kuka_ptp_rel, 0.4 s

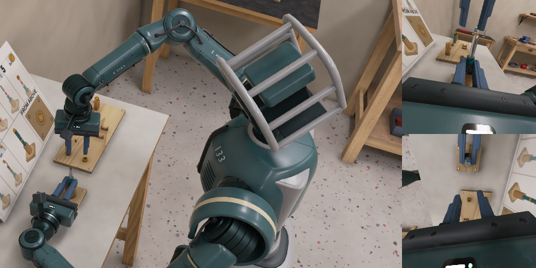R joints 119 6 -127 79 -52 67 128, 497 -20 1019, 0 0 -100, 95 32 0, 33. L joints 34 31 -42 77 134 -63 88, 489 45 950, 1 -100 0, -100 -1 0, 14. Torso joints 418. Base. Camera 112 881 2048, 6 -73 -68, -95 -24 18

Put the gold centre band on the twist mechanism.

R: PTP_REL {A1 -3.81, A2 7.15, A3 -1.41, A4 4.34, A5 -6.56, A6 -3.12, A7 -17.91}
L: GRIP(0.0)
